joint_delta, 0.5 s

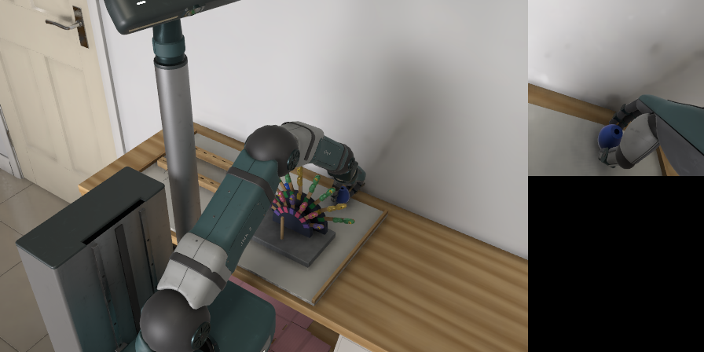R joints -93 55 75 14 26, -3 710 39, -26 1 -96, 30 95 -7, 38, tips 15 18 124, 24 71 126, 6 71 125. Torso joints 596. Base. Camera 543 -421 1075, -46 64 -62, 81 58 0

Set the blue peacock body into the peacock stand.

R500474503523500485t500505499i500498500m500498500 B500500500
